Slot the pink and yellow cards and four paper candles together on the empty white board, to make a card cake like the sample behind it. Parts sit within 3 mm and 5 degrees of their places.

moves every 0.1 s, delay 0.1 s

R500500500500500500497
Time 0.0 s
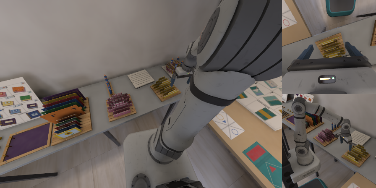C552 R565615360500600499402500481110e535512285

R496500499500502500500
R489501498500504500490
R478503497500508500500
R466504496500512500490
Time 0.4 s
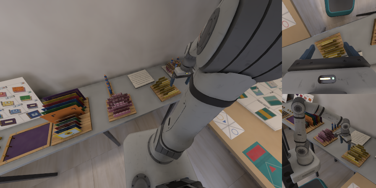C552 R562616360500600499401500485099e534512284

R457505495500516500500
R450506493500519501488
R447507493500520501500
R446507493500520501488
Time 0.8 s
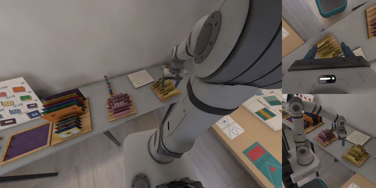C552 R545618357500600499400500508078e531512280

R445507493501520501500
R445507493501520501489
R446506493500520501500
R446507493500520501489
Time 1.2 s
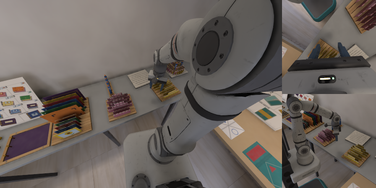C552 R523621355501600500406501535059e530511277

R445507493500521501500
R445507492500521501488
R445507493500520502500
R446507493500520502488
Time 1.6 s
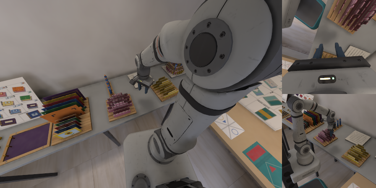C552 R501624352501600500420501561038e528512280

R446507493500520501500
R445507493500520501489
R445507493499520501500
R445507493499521501491
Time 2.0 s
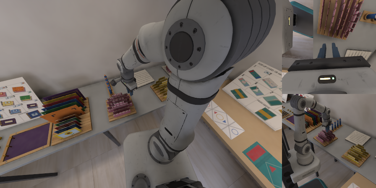C552 R479627349501600500440500580018e522512286

R449509494500519501500
R455513494500517501500
R469517496500512501500
R484519499
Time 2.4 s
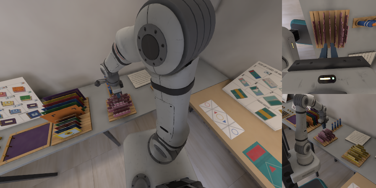C552 R460631346501600500463500593010e512515293

R496514500
R500507500
R500501500
hold
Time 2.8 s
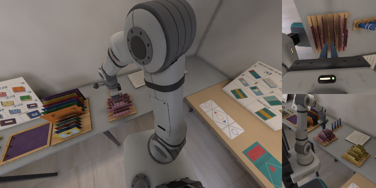C552 R458636346500600500465500594010e507517296

hold
R501503501
R503509502
R503515503
R502518502
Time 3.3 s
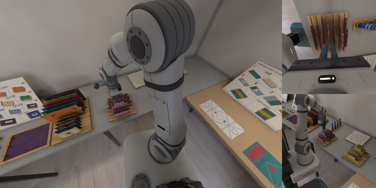C552 R458637347500600500465500594010e507517297

R501517501
R501516500
R500511500
R500505500
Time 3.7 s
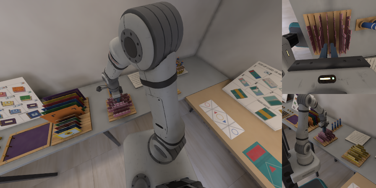C552 R459644347500600500465500594010e504519301

hold
R500499499500501500490
hold
R500500500500500500500
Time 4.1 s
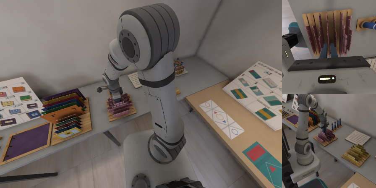C552 R459645347500600500465500594010e503519301

hold
hold
hold
R500492500
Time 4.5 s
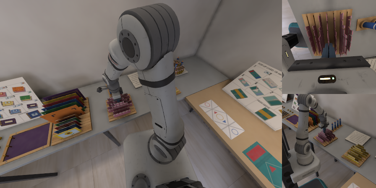C552 R459645347500600500465500594001e503519301

R500483500
R500470500
R500460500
R500454500
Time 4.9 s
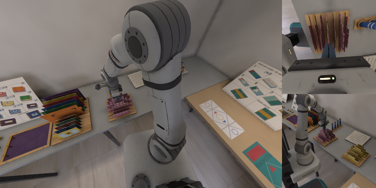C552 R459637347500600500465500594001e506517298

R501453501
R504455509
R509461519500499500500
R516478533
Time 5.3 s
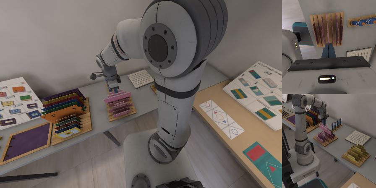C552 R460618350500600500465500594001e514514290

R521495544500498499500
R524506550500498498500
R524509550501497499500
R525510550501498499500
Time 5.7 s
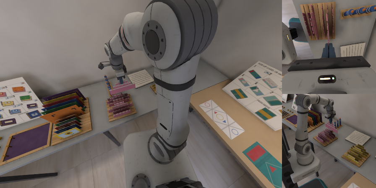C552 R468616367501600500463501593001e514515296

R525511550501498499500
R524511551501498499500
R524511550501497499500
R524510550
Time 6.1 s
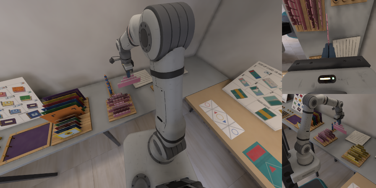C552 R478620387501600500460500592001e512520309

R524510550501498499500
R524510550501498499500
R525510550501497499500
R524511550
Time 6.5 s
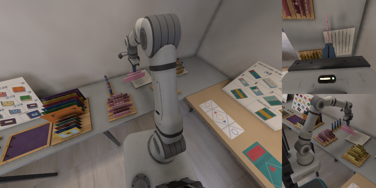C552 R488624407502600501457501590001e513527324

R523512549501498499500
R520517542501498499500
R516523533
R509523519
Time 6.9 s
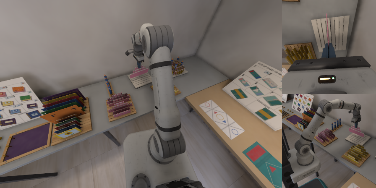C552 R497630426503600501454501589001e514537339

R503519507
R500510501
hold
hold
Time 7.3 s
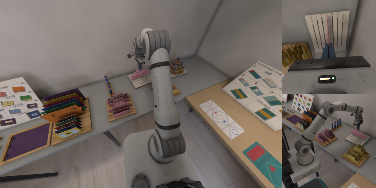C552 R499637429503600501454500589001e515543345

hold
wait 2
R501503499
R502506500500499500500
R503509500
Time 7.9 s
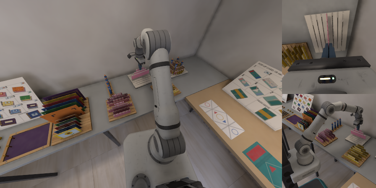C552 R499638429503600502454500589001e515543345

R503509501
R502508500
R500507499
R498506499
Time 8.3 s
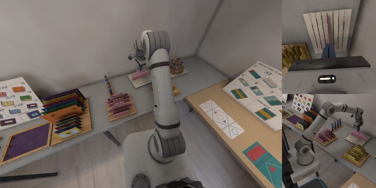C552 R500641429503600502453500588001e515544346

R497505499
R498505499
R499504499
R501504500
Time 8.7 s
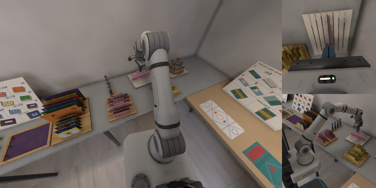C552 R499643429504600502454500589001e514544346

R501505500499500502500
R502505501498500503500
R502503501498500503500
R501502500
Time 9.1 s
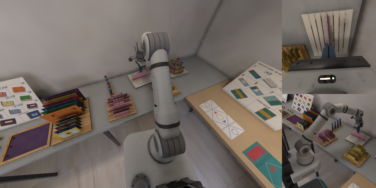C552 R499645429501600500454500589001e515545347

hold
hold
R500501500500500500510
R500501500500500500509
hold
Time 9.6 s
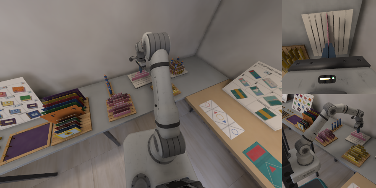C552 R500645429500600500454500589001e516546348

hold
hold
hold
R500499500
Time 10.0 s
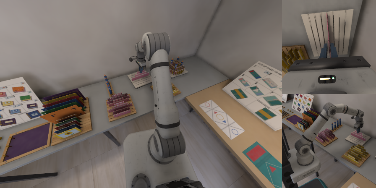C552 R500646429500600500454500589010e516546348

hold
hold
hold
R500492500
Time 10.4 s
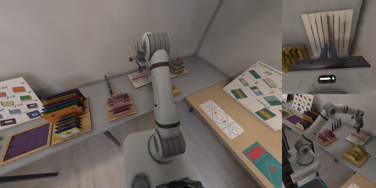C552 R500646429500600500454500589010e516546348

R500483499
R500470499
R498462496
R491462487500501500500
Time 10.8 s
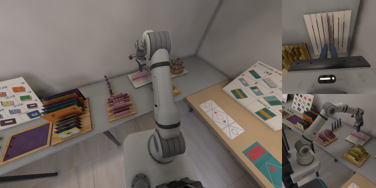C552 R500639429500600500454500589010e516544346

R484467475
R477481464499502500500
R473494457499503500500
R470503454
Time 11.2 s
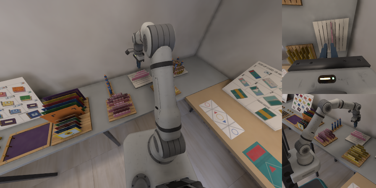C552 R494626421500600500455500589010e515535336

R470504453500502500500
R470503454500502500500
R470503454500503500500
R470504454
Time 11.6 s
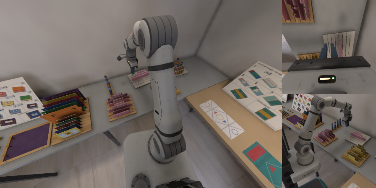C552 R482628402500600500458500591010e511527324

R470504453499502500500
R470504454499502501500
R470503454499503501500
R471503453
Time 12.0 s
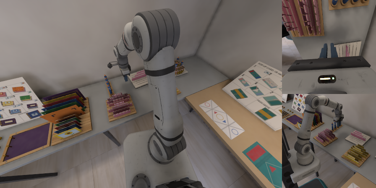C552 R470630383501600500461500592010e508523314

R471504454500502500500
R473509459500502500500
R478513466499502500500
R487516479
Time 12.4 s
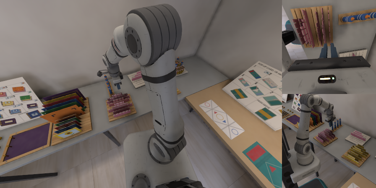C552 R458632365501600500464500593010e505520305

R494516491
R499511498
hold
hold
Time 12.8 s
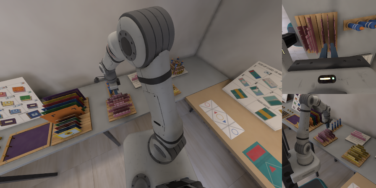C552 R454638359501600499465501594010e502521305

hold
R500504501500501500500
R500509500
R500514500
